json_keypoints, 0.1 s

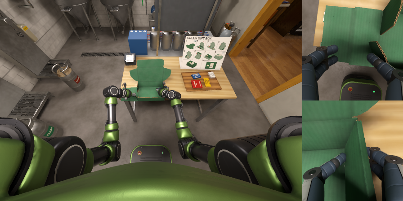R 662 -105 26, 78 -3 -62, 1 -100 6, 22, tips 0 -19 145, 12 21 147, -12 20 146. L 561 185 58, 43 2 -90, 5 -100 0, 54, tips 0 36 145, 12 -35 146, -12 -36 147. Base. Camera 99 0 782, 50 0 -87, -1 -100 0
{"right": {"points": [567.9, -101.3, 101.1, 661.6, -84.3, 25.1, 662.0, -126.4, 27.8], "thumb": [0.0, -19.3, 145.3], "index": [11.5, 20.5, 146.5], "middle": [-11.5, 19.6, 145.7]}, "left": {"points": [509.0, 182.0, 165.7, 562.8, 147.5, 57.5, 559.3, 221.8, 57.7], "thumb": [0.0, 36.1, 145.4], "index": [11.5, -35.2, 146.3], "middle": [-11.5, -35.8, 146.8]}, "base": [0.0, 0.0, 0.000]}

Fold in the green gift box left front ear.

{"right": {"points": [567.1, -101.5, 99.2, 660.9, -90.9, 23.9, 661.4, -118.1, 25.6], "thumb": [0.0, 2.7, 136.3], "index": [11.5, -2.5, 136.5], "middle": [-11.5, -0.4, 136.7]}, "left": {"points": [540.3, 153.9, 174.0, 580.4, 118.3, 60.3, 576.9, 193.1, 60.3], "thumb": [0.0, 36.4, 145.5], "index": [11.5, -35.5, 146.1], "middle": [-11.5, -36.2, 146.6]}}
